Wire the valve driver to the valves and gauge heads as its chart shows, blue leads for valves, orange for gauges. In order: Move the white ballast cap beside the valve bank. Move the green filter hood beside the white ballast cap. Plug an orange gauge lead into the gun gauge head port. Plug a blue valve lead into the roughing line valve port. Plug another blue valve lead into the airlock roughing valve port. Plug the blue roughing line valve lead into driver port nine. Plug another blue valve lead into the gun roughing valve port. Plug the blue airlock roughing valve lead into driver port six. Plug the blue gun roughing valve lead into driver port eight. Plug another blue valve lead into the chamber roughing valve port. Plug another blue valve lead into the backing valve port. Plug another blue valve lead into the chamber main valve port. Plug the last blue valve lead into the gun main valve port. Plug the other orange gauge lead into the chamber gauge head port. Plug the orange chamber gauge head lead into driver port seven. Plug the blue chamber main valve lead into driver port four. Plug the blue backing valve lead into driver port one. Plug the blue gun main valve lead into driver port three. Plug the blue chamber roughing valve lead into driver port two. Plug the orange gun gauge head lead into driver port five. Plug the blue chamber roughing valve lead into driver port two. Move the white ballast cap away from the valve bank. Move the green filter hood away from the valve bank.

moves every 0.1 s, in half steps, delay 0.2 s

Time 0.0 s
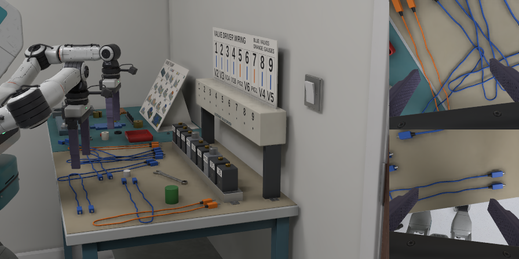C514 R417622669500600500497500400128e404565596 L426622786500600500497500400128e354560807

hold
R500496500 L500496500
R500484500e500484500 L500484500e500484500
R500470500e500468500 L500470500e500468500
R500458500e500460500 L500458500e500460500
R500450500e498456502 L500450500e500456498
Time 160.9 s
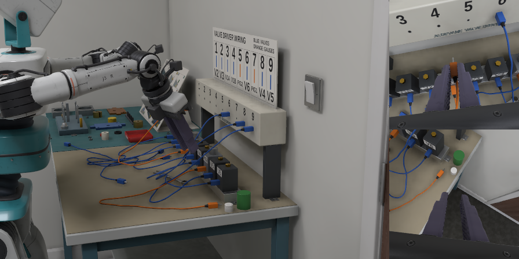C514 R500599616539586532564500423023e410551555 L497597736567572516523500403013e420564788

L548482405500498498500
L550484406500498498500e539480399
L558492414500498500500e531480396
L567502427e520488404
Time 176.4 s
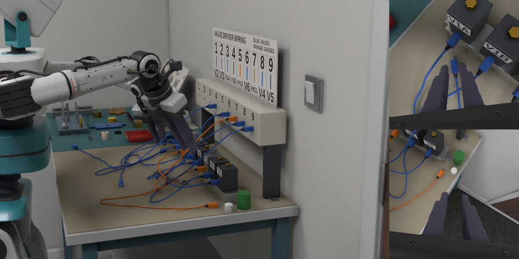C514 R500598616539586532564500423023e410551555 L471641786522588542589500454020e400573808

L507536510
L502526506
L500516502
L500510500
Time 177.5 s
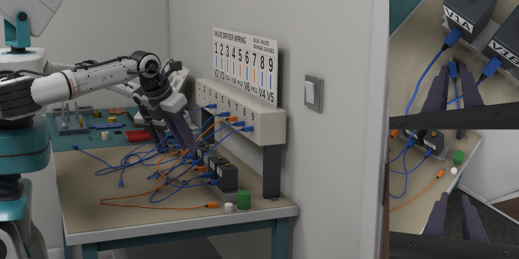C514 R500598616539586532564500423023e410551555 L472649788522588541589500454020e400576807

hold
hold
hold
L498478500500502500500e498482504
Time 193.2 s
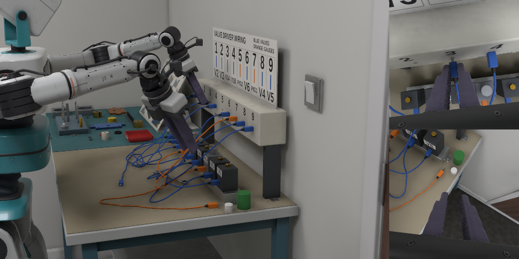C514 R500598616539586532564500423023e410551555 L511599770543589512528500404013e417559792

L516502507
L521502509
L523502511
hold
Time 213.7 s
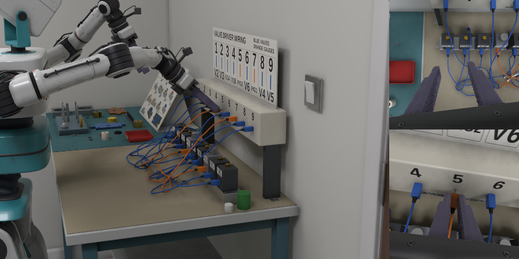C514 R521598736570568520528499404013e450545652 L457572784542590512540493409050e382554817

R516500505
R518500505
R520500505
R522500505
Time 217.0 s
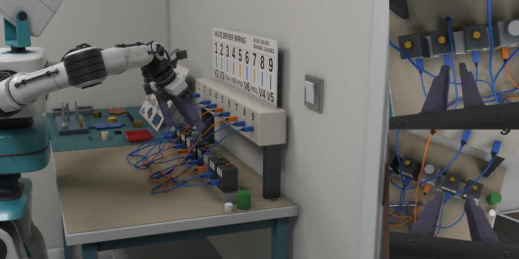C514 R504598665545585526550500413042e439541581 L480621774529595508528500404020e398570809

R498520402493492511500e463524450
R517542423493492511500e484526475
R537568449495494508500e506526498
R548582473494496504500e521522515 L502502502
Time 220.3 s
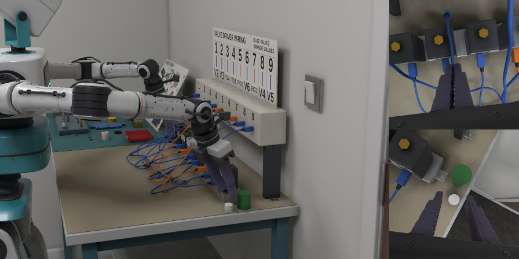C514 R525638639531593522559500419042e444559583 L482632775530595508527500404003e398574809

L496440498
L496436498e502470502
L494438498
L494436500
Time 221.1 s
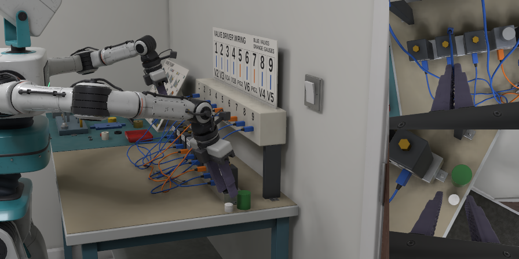C514 R525638639531593522559500419042e444559583 L480607775530595508527500404003e399564809

L463450492498500504500
R500500500 L455456493
L449462491498500504500
L449466491498500506500e479470509
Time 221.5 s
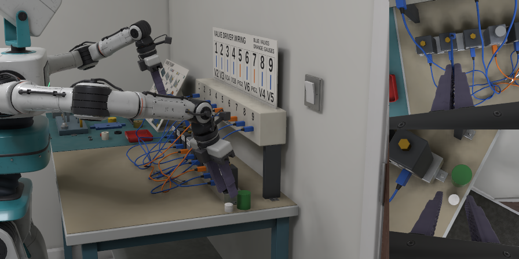C514 R525638639531593522559500419042e444559583 L473595774528596508528500404003e397560810

L461476493e482472507
L476484496e486480505
L488494499500500502500
hold
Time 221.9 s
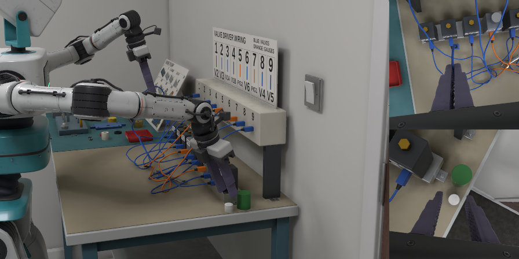C514 R525638639531593522559500419042e444559583 L463588772526596507528500404003e393554812

hold
hold
hold
hold
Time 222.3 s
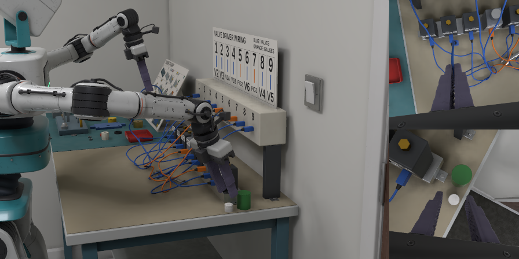C514 R525638639531593522559500419042e444559583 L462588772525597507528500404003e393554812

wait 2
L498500502
L483502513
L464504528498500502500
L455508541
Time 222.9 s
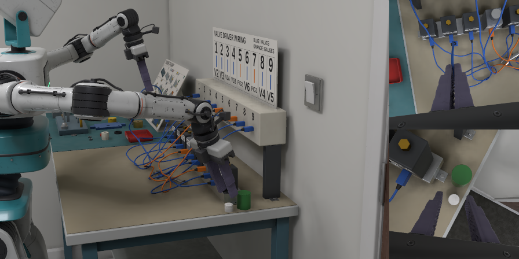C514 R525638639531593522559500419042e444559583 L462588773525597507528500404003e392555813

L455514547
L461520553500500504500
L468526556
L474530558
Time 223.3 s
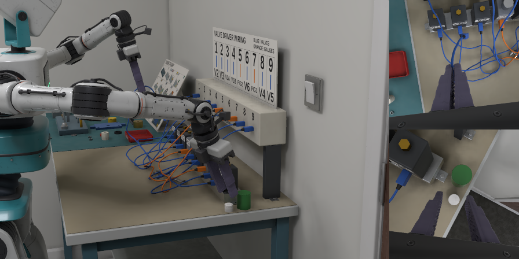C514 R525638639531593522559500419042e444559583 L452591782524597506527500404003e379558818

L480534557500500502500
L481538553
L483544547500500502500
L484552537
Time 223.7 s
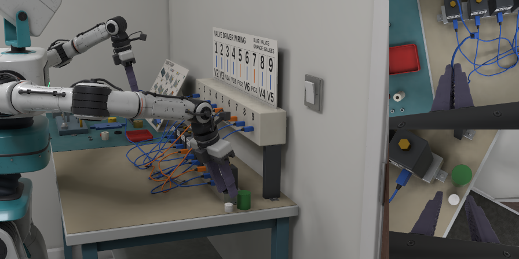C514 R525638639531593522559500419042e444559583 L447598795522597506527500404003e368561821

L488560527500500502500
L489566515
L488568505500500502500
L480564497498500502500
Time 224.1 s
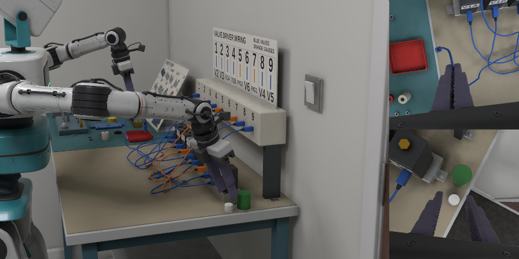C514 R525638639531593522559500419042e444559583 L444611803521598506527500404003e360563822

L470560494498498504500
L457554491498500506500
L451550487498500506500
L451550487498500506500
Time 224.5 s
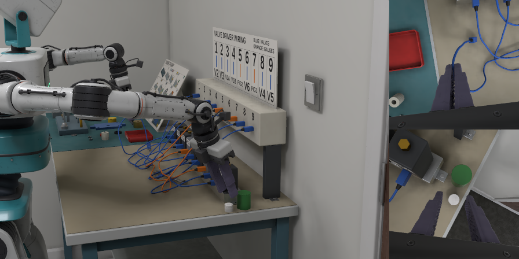C514 R525638639531593522559500419042e444559583 L437626802517598505528500404003e354564822

L453552487496500506500
L457554487496500506500
L459556489498500506500
L461554489498500506500
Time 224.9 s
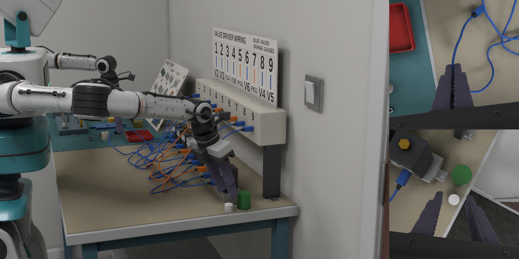C514 R525638639531593522559500419042e444559583 L428636800514599504528500404003e347564821

L465550490498500506500
L475536492498500504500
L488520497
L494508498
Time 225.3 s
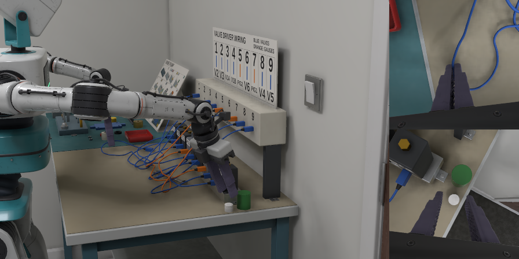C514 R525638639531593522559500419042e444559583 L419648797509600503528500404003e345564821

hold
hold
hold
hold
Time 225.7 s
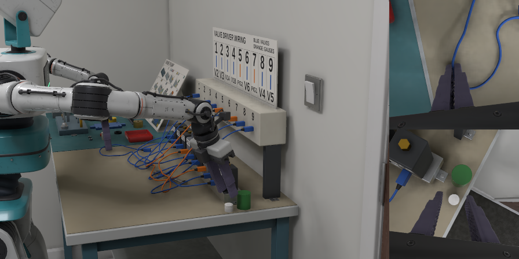C514 R525638639531593522559500419042e444559583 L418650797509600502528500404003e344564821

L487500511500510500500
L471500522500520500500
L466500526500522500500
L468500524500520500500e461490491
L475500518500516502500e469494492
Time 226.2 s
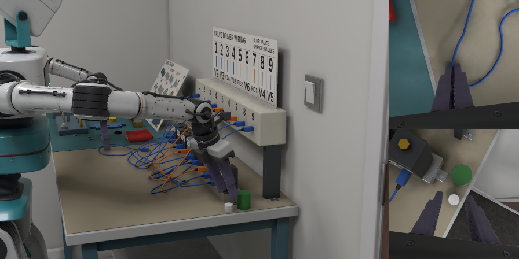C514 R525638639531593522559500419042e444559583 L414650800509600502518500402003e338561819

L485500513500512500522e482498495
L492500507
L498500502
hold
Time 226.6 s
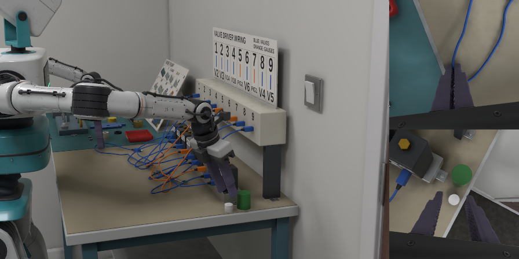C514 R525638639531593522559500419042e444559583 L410650804509600500507500400003e333560818

hold
hold
L502496500
L506476500
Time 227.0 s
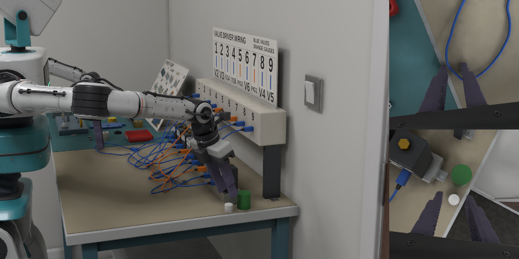C514 R525638639531593522559500419042e444559583 L410650804509600501507500400025e333560818

L514456501500502498500
L532446496501506492500
L551448491501510482500
L561470486500514476500
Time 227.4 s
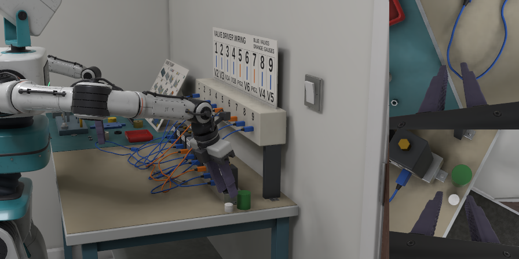C514 R525638639531593522559500419042e444559583 L413641804512599501505500400025e333560818

L563490484500516472500
L561500480498518472500
L559500480498516470500
L561498482498516470500
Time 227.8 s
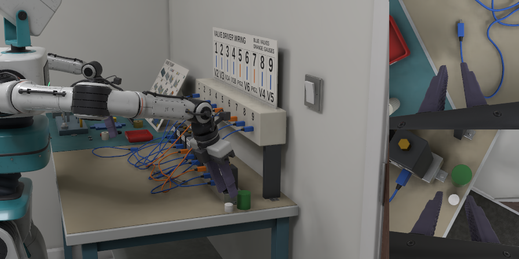C514 R525638639531593522559500419042e444559583 L429637799534594497491500400025e334560818

L559500482496516472500
L555506482496514474500
L547510485497512478500
L533514490497508486500
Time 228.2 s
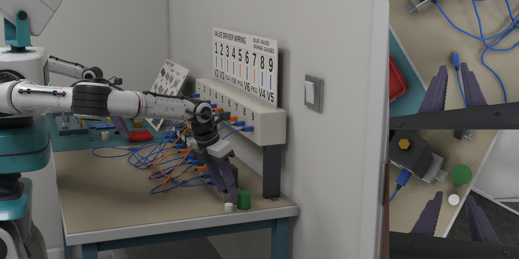C514 R525638639531593522559500419042e444559583 L440638795550586490481500402025e336561819

L518516495
L506510496
L502502500
hold
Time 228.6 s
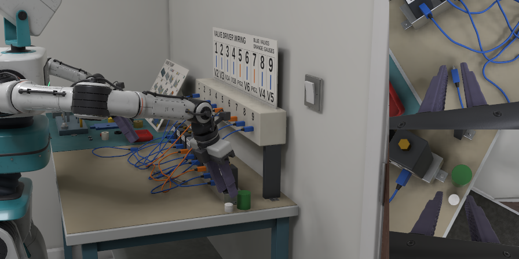C514 R525638639531593522559500419042e444559583 L445641794554583487477500403025e339562819

hold
L496518502500494500500
L492536505500490500500
L492536503500492500500
L494528500
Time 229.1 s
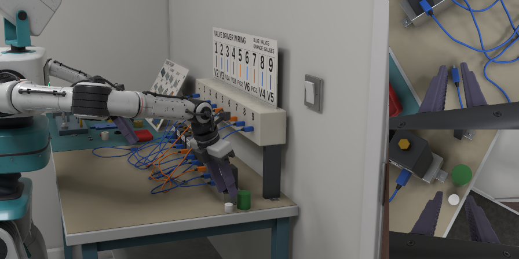C514 R525638639531593522559500419042e444559583 L444645794555583489481500402025e339562820

L498516500500498500500
L500506500
L500502500
hold
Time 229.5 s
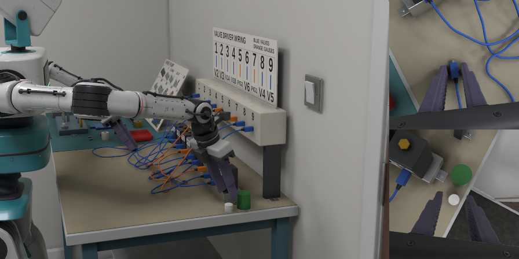C514 R525638639531593522559500419042e444559583 L444649794555583491483500401025e340563820

hold
L500500500500500500475
hold
hold
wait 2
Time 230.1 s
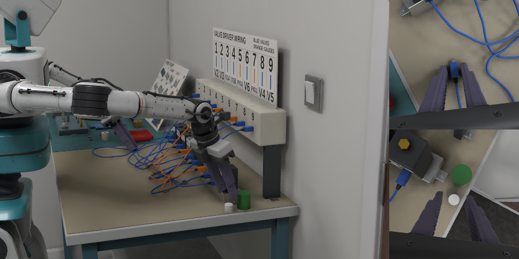C514 R525638639531593522559500419042e444559583 L444649794555583491483500401013e340563820

hold
hold
hold
L500476500500498500500
L500448502500494500500
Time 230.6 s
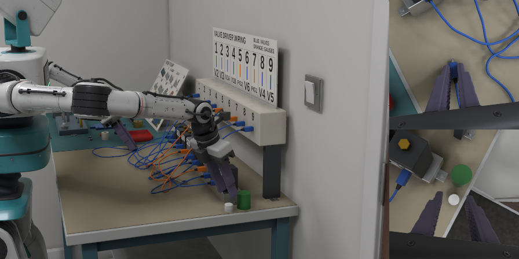C514 R525638639531593522559500419042e444559583 L444649794555583491483500401013e340563820

L500422502500490502500
L500404502500488502500e478498493
L502396500500488502500e486500495
L506396500500488500500e500504500
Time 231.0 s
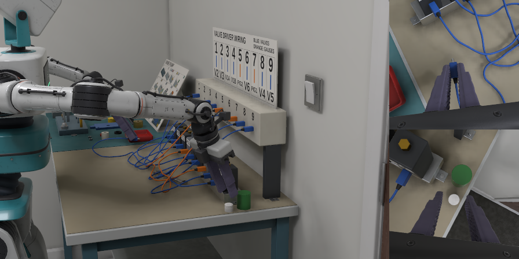C514 R525638639531593522559500419042e444559583 L444632795555583495490500400013e336561819

L526406496500486502500
L551420491500484502500
L577442483500482502500
L593458480500482500500
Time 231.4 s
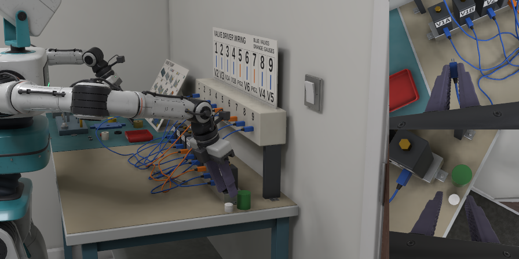C514 R525638639531593522559500419042e444559583 L451610793554584502503500400013e343562820

L597466480500484500500
L597468478500484500500
L597468478500484500500
L597468480502484500500e610488469
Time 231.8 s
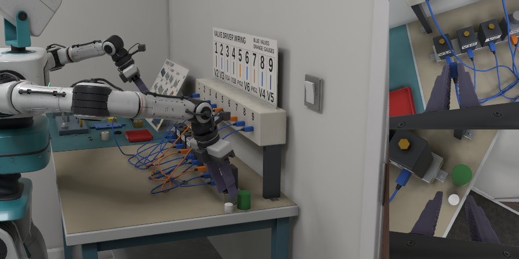C514 R525638639531593522559500419042e444559583 L473602788552585508516500401013e372563820

L599472481502486498500e604484461
L597480488500488498500e595488456
L588494500500490500500e573490459
L575506509
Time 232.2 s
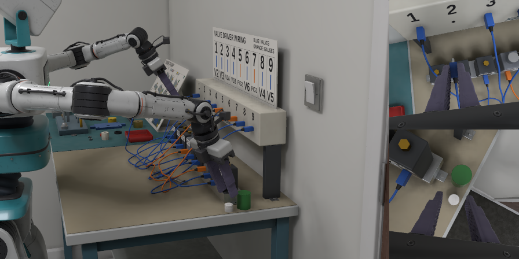C514 R525638639531593522559500419042e444559583 L495597784550586513526500404013e395561811

L551508511
L529508510
hold
hold
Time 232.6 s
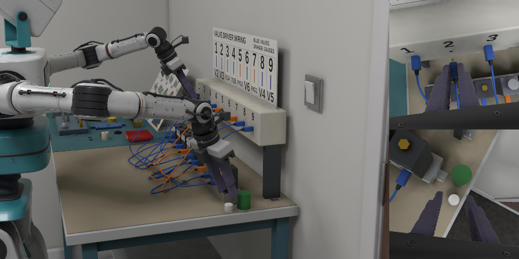C514 R525638639531593522559500419042e444559583 L504598786550585514528500404013e404560805

L500500502
hold
hold
L504502502500500498500
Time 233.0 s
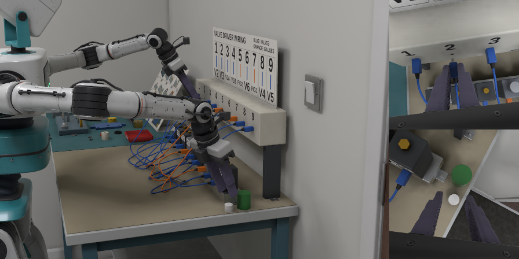C514 R525638639531593522559500419042e444560583 L504599786551585514527500404013e404560806

L508502501502498496500
L510500503502498496500
L510500503
L510500503
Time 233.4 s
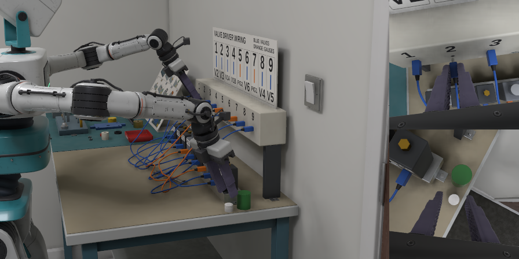C514 R525638639531593522559500419042e444560583 L506599787552584515528500404013e404561805

L512502505
L514502505
L516502507
L518502507
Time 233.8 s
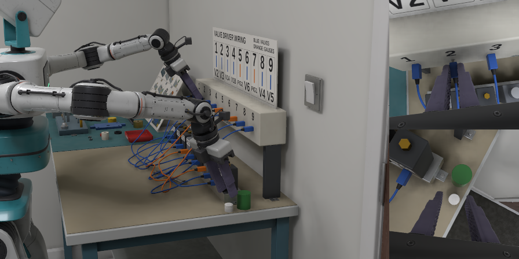C514 R525638639531593522559500419042e444560583 L507599787552584515528500404013e406561804

L521502509
hold
hold
hold
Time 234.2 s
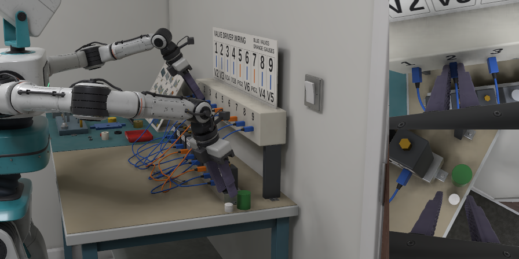C514 R525637639531593522559500419042e444560583 L509599787551585515528500404013e407561803

L506502504
L500502502500500496510
L498500500500500498500
hold
hold
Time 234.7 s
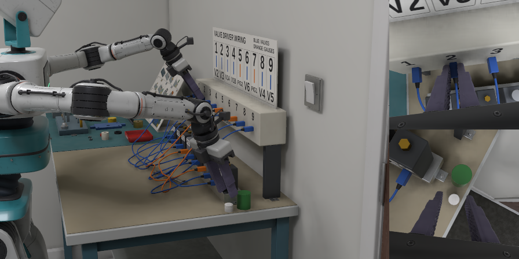C514 R525638639531593522559500419042e444560583 L509599787552584515528500404013e406561804

hold
hold
L496500500
L480490495
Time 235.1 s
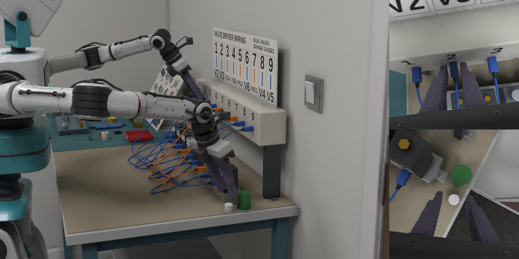C514 R525638639531593522559500419042e444560583 L508599787552584515528500404023e406561804

L461480489
L439468486498498500500
L421460487498496502500
L413458490496496506500e456476525
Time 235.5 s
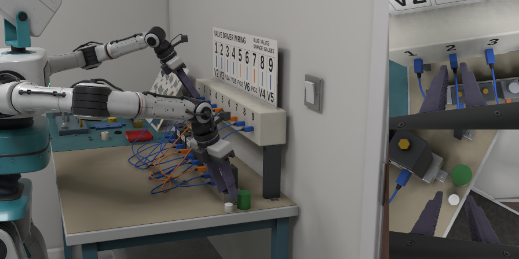C514 R525638639531593522559500419042e444560583 L498593785552584515529499404023e401560808

L409458494495494508527
L410458496495492508500
L410458496492492507500
L412458498492494507500
